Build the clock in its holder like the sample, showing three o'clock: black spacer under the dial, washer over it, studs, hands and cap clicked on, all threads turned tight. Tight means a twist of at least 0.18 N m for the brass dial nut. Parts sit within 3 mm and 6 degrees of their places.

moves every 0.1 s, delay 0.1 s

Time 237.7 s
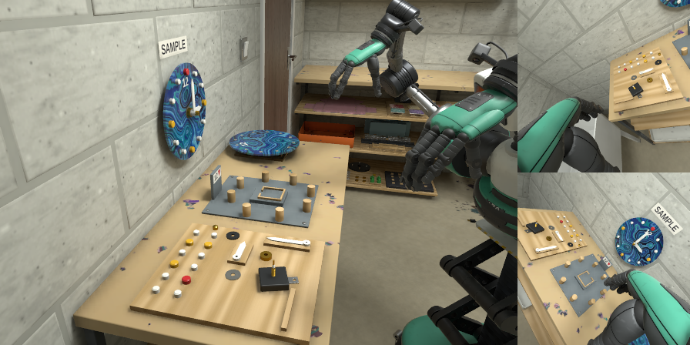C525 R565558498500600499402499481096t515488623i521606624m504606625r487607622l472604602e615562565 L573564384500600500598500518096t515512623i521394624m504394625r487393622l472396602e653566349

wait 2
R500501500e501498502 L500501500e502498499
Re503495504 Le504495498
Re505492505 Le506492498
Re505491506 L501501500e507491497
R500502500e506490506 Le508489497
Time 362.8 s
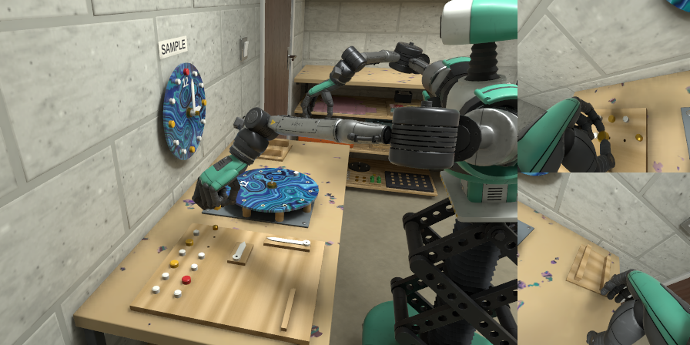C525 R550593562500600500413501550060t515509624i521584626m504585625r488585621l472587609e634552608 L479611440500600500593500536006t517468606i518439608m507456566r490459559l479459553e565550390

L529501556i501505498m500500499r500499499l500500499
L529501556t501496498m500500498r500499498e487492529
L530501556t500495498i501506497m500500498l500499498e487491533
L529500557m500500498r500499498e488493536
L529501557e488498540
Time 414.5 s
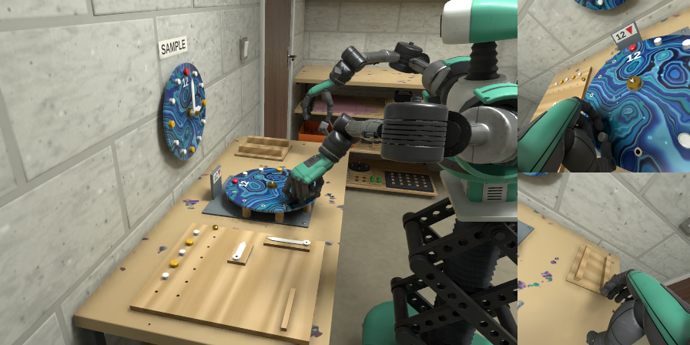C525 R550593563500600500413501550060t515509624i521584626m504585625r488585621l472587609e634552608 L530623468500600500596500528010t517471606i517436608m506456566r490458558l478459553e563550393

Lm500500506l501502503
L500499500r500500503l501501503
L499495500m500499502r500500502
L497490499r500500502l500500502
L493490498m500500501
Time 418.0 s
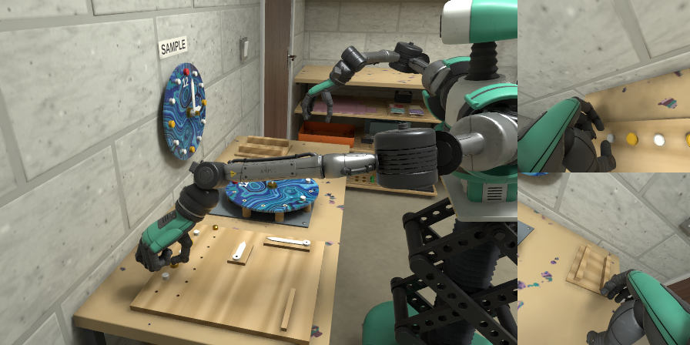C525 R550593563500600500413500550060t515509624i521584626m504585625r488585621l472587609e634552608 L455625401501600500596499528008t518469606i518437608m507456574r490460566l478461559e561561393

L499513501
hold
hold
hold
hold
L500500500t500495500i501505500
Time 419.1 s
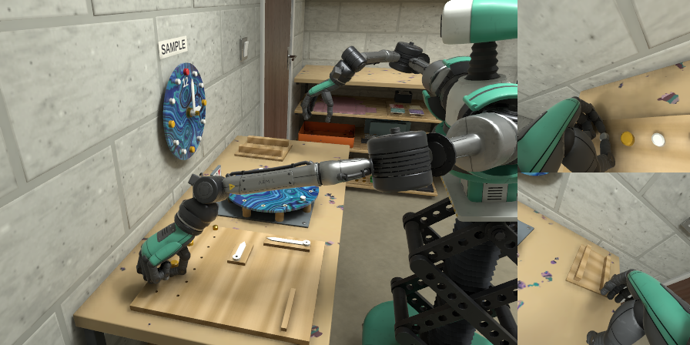C525 R550593563500600500413501550060t515509624i521584626m504585625r488585621l472587609e634552608 L454630401500600500596500528004t518468607i519442608m507457574r490460566l478461559e560563395

Lt501494498l501500497
Li501505498m500500497r500500497
L500497500m500500497r500500497l501499498
L500492500t500495498m500500497r500500497l501500498
L500482501m500500497r500500497l500500498
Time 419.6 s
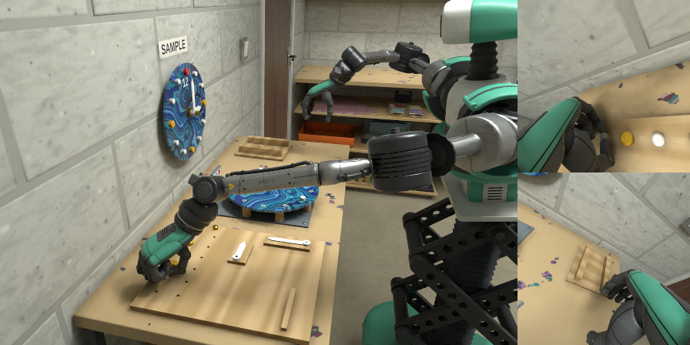C525 R550593563500600500413501550060t515509624i521584626m504585625r488585621l472587609e634552608 L454629401500600500596500528002t518466606i518442608m507456569r490460562l479460556e560563395

L501470502
L506467514m500500497r500499497l500500498
L514473534
L520484551m500500497l500499498e505482496
L523494558m500499498r499499498e500485502
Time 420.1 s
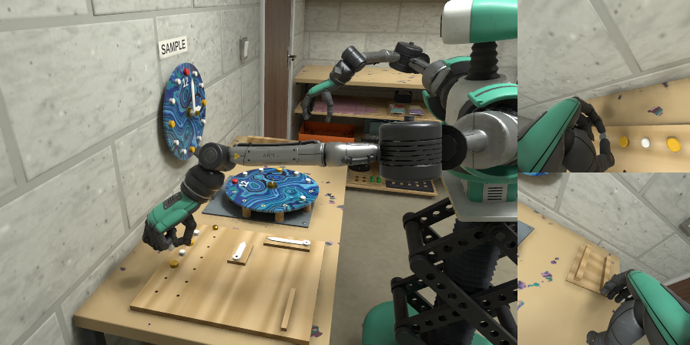C525 R550593562500600500413501550060t515509624i521584626m504585625r488585621l472587609e634552608 L458616411500600500596501528002t517466606i518442608m507456565r490459558l479460553e562557392

L524499560e498489506
L524501561e495492511
L523500561m500499499r500498499l500499499e493494515
L524501561500500500500e491495519
L524501561e490494523
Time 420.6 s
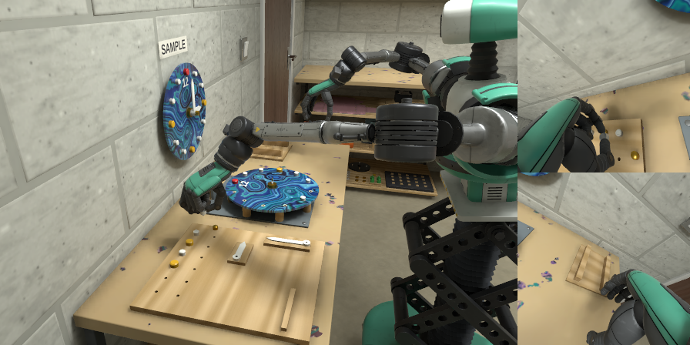C525 R550593563500600500413500550060t515509624i521584626m504585625r488585621l472587609e634551608 L470616443500600500596500528003t517466606i518442608m507455563r490457556l478459551e561551396

L524501561e489494527
L523501559e489496530
L522501557501500500500e490497531
L518503545e492499527
L512510527e494503519
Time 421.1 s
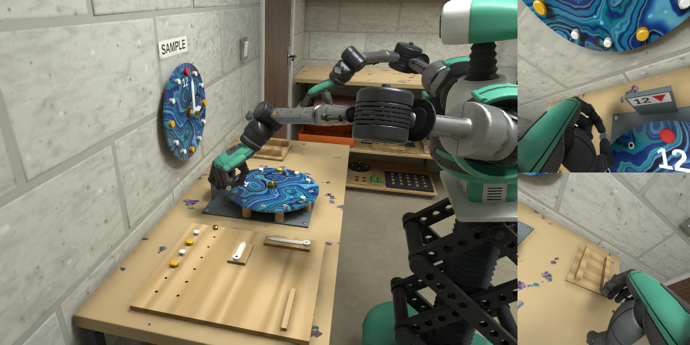C525 R550593563500600500413501550060t515509624i521584626m504585625r488585621l472587609e634552608 L482617474499600500596501528003t517466606i518442608m507455562r490457556l478458551e555549411

L505510513e497503510
hold
L500502500
hold
hold
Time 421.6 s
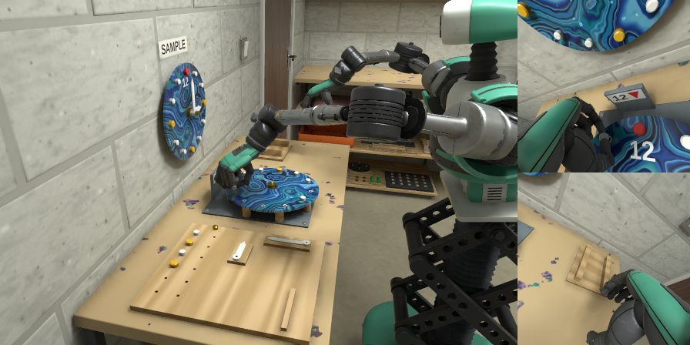C525 R550593562500600500413501550060t515509624i521584626m504585625r488585621l472587609e634552608 L484620479500600500596500528003t517466606i518442608m507455562r490457556l478458551e554550416

hold
L500501500
L500503501
L500505501
L500506500
L500504500
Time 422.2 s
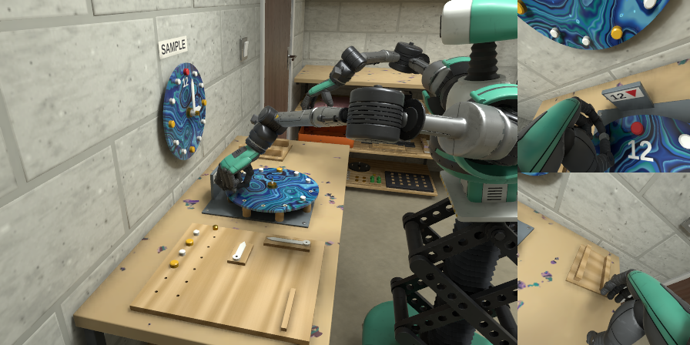C525 R550593563500600500413501550060t515509624i521584626m504585625r488585621l472587609e634552608 L484622479500600500596500528003t517466606i518442608m507455562r490457556l478458551e554550416

hold
hold
Lt500498499i500503499
Lt501500500i500501500
Lt500501500i500499500
Lt500502500i500498500
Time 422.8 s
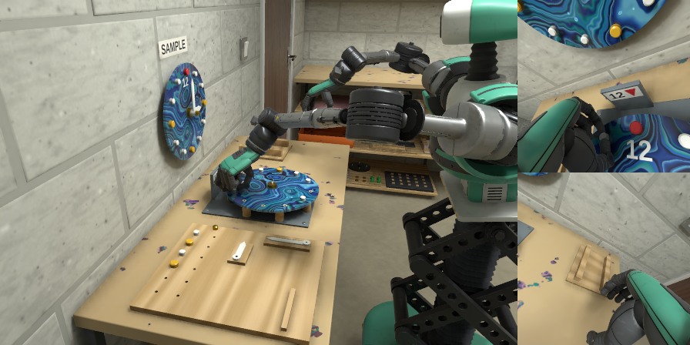C525 R550593563500600500413501550060t515509624i521584626m504585625r488585621l472587609e634552608 L484622479500600500596500528003t518466606i518442608m507455562r490457556l478458551e554551416

Lt500503500i500497499
Lt500503501i500497500
Lt500503500i500496500m500501502r500501501l500501501
Lt500501500m500502506r500501502
Lm500502507r500502506l501502505
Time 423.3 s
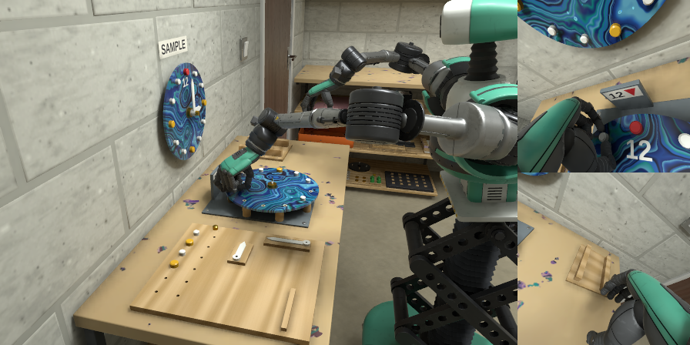C525 R550593563500600500413501550060t515509624i521584626m504585625r488585621l472587609e634552608 L484622479500600500596500528009t518470607i518437608m507455563r490457556l478459551e554551416

Lm500501507r500501504l501501504
Lm500500505r500501507
L500499499m500499504r500501505l500500502
L498496499r500501503
L496491499r500500502l500500502
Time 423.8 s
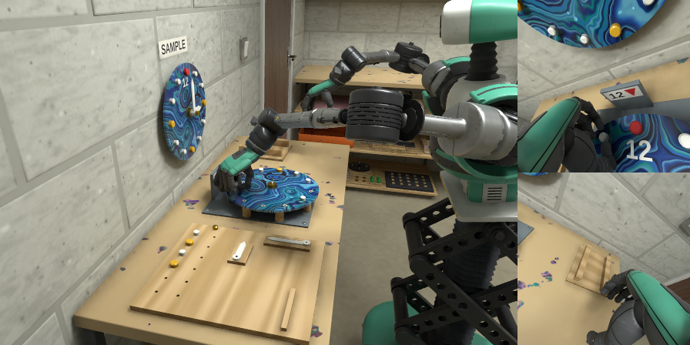C525 R550593563500600500413501550060t515509624i521584626m504585625r488585621l472587609e634552608 L484622479500600500596500528010t518471606i518436608m507457573r490460564l478460556e554551416

L493492499r500500501
L488498498l500500502
L490506498
L497511498l501500501
L503514498i499500500
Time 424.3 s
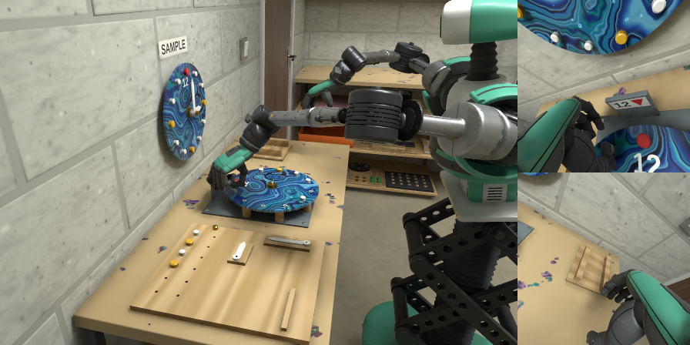C525 R550593563500600500413500550060t515509624i521584626m504585625r488585621l472587609e634552608 L480620479500600500596500528010t518470606i518436608m507456574r490460566l478460559e553551417

L505519499t500502502
L504520498499500499500
L502518498t500506507
Lt500508509e499502502
Lt500510510
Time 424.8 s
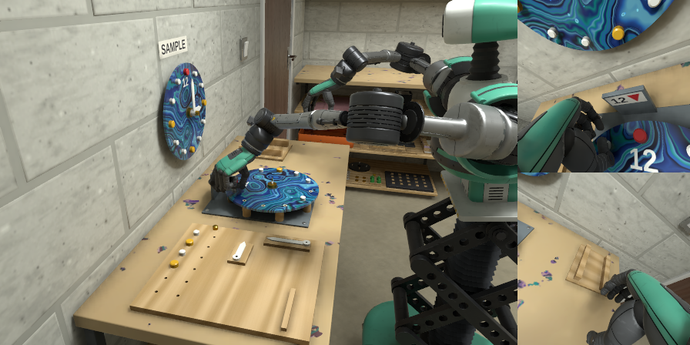C525 R551593563500600500413500550060t515509624i521584626m504585625r488585621l472587609e634552608 L482622479499600501596500528004t517465600i518436608m507456574r490460566l479460559e553552417

Lt501511510
Lt501512511
L501511497t501514511i500499500
L501499497t501515511
L497492487t500516510
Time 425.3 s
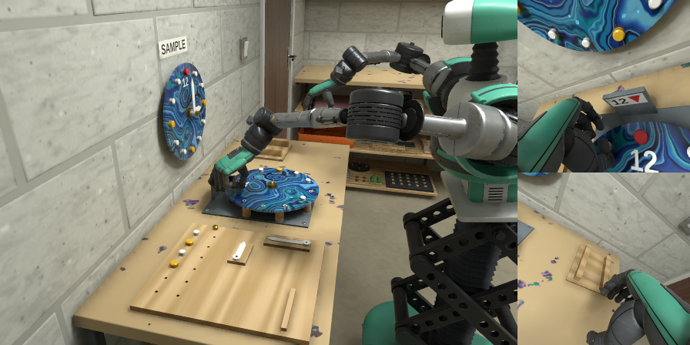C525 R550593563500600500413500550060t515509624i521584626m504585625r488585621l472587609e634552608 L481621479500600500596500528005t518466603i518435608m507456574r490460566l479460559e553551417

L491491469t500515506
L485493451t499508502e509497470
L480496441t499496497e510499469
L477499437t499490495e511504469
L476502436t500491495e510506473
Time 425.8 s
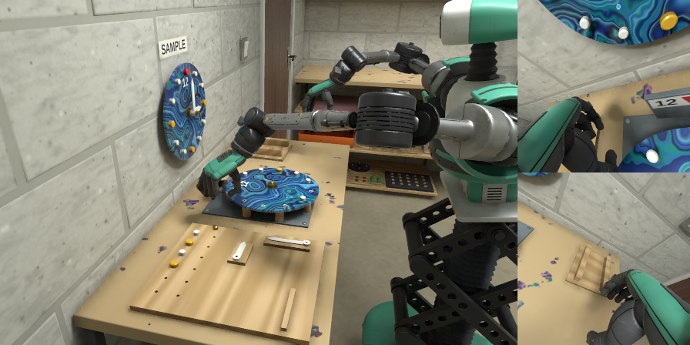C525 R550593563500600500413500550060t515509624i521584626m504585625r488585621l472587609e634552608 L475618461500600500596500528021t518481612i518435608m507456574r490460566l479460559e557550406

L476503436t500494497e509508477
L477501437e508507481
L478502437e505509486
L478503437500500500500e504511490
L481510447e499511497
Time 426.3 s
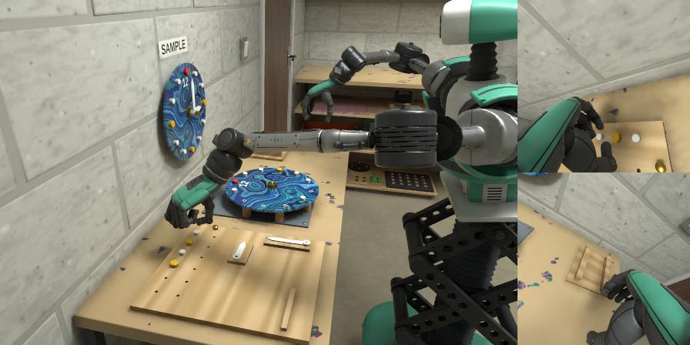C525 R550593563500600500413501550060t515509624i521584626m504585625r488585621l472587609e634552609 L463619427500600500596500528011t518471607i518435608m507456574r490460566l479460559e561554395

L488524466e496514502
L494528485
L498522495
L500513500
hold
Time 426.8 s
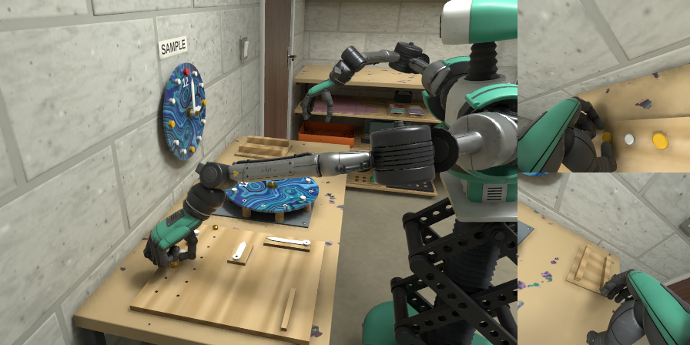C525 R550593563500600500413501550060t515509624i521584626m504585625r488585621l472587609e634552608 L457629410500600500596500528011t518471607i518435608m507456574r490460566l479460559e560561395

hold
L500500500
hold
Lt500498500i501505500
hold
Lt500498500i500505500
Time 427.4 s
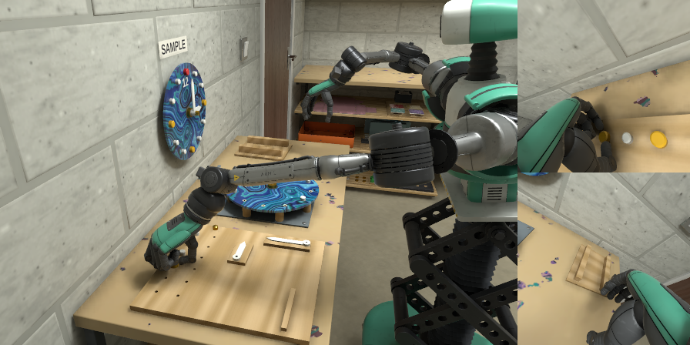C525 R550593563500600500413501550060t515509624i521584626m504585625r488585621l472587609e634552608 L457630410500600500596500528009t517470607i518436608m507456574r490460566l479460559e560561395

Lt500502500i500501500
Lt500499499i500502499r500500499
Lt501496497i501504497m500500497r500500497l500500498
L500498500t501495497i501505497
L500493500t500495498i501506498m500500497r500500497l501500497
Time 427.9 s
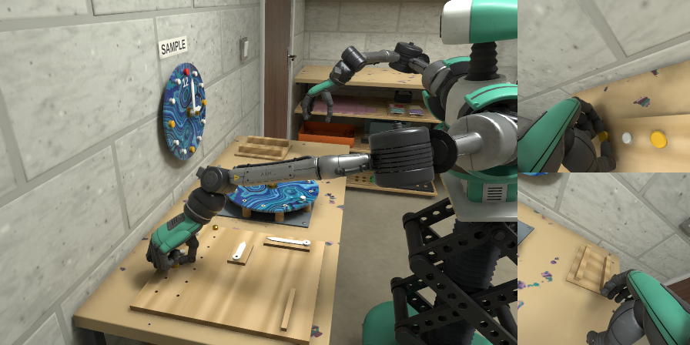C525 R550593563500600500413501550060t515509624i521584626m504585625r488585621l472587609e634552608 L457630410500600500596500528006t518469606i518440608m507456573r490460565l479460559e560561395

L500483500m500500497r500500497
L501472501m500500497r500500497l501500498
L510468508m500500497r500500497l500500498
L525472521
L538481533i501506497m500500497r500499497l500500498e515482481
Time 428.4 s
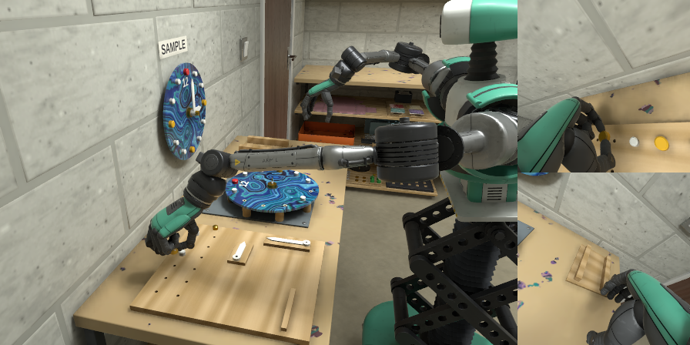C525 R550593563500600500413501550060t515509624i521584626m504585625r488585621l472587609e634552608 L458620412500600500596500528005t518468606i518440608m507456568r490460560l479460555e562557392

L545491539
L547499541m500500497l500499498
L547501542r499499498
L548501542
L548501542500500500500e503494500
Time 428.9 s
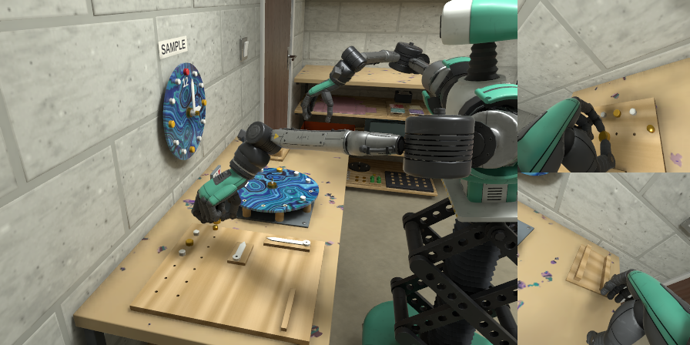C525 R550593563500600500413501550060t515509624i521584626m504585625r488585621l472587609e634552609 L480615432500600500596501528005t518468606i518440608m507456564r490459557l479459552e569552384

L548501542m500499499r500498499l500499499
L548502542
L548501542
L548502542e489491517
L548501543e486489523
